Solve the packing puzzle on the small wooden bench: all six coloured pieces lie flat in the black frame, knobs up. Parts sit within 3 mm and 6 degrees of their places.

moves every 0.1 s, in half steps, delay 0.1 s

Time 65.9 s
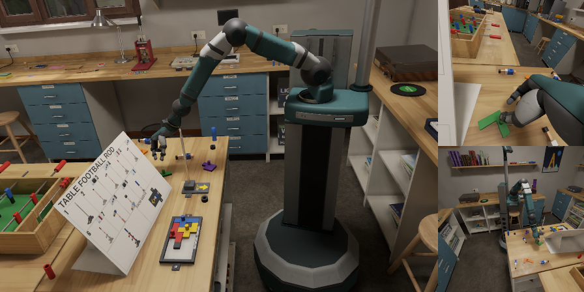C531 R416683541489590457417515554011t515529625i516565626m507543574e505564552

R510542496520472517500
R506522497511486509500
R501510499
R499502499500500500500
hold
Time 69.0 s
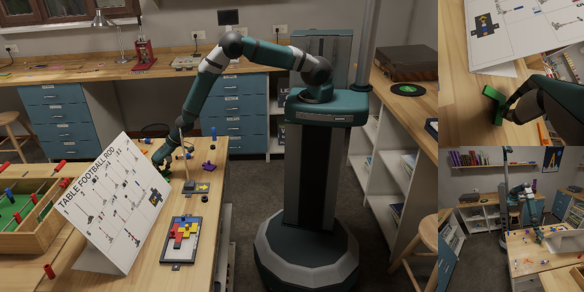C531 R418696538488596524410500457002t515534625i516558626m507544570e500573546

R497478503483524493500
R496478504476534492500
R497484503482524495500
R499494501493510498500
hold
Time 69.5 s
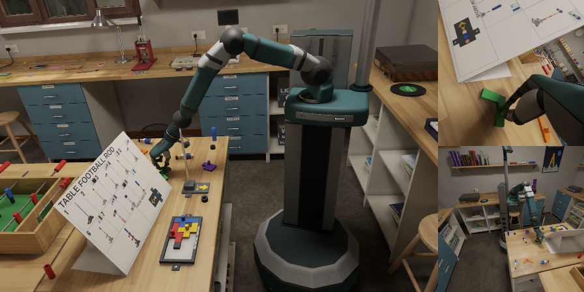C531 R417691538496599514404500473001t515534625i516558626m507544570e502570547

hold
R501510501499502499500
R501518501496506498500
R500522500496508498500
R500518500496506498500t501502499i500497499m500500499
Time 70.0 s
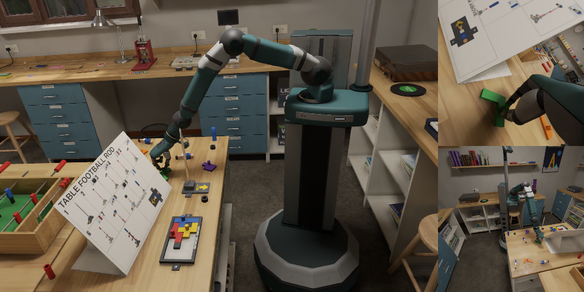C531 R418693538497599512403500476001t515534625i516558626m507544570e501572547

R500512500497504500500t500501500i500499500m500500499
Rt500499500i500501500m500500501
Rt500497500i500503500m500500501
Rt500495500i500505500
Rt500494500i499508500m500500502
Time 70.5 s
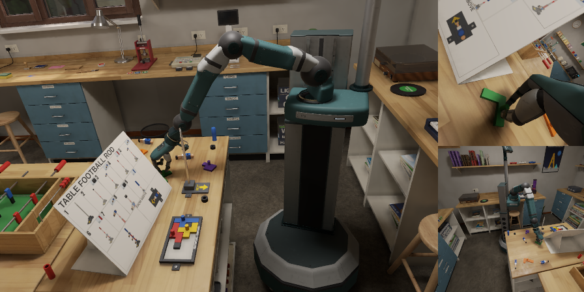C531 R418696538498600510402500479004t515533625i516559626m507544570e500574547

Rt500497500i499505500
Rm500500502
Rm500500502
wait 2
R500498500
R500494500
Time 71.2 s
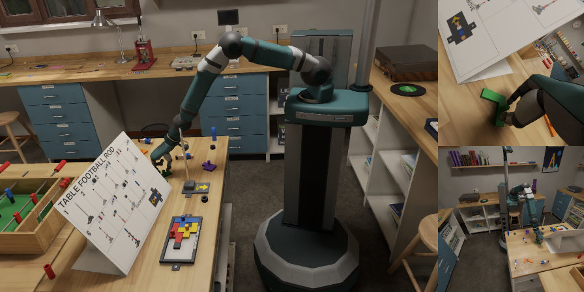C531 R418696538498600510402500479012t515528625i515565626m507544573e500574547

R500480503494506500500
R500466503489516499500m499500501
R501468504477530499500
R500482506469542498500
R500496506470540500500
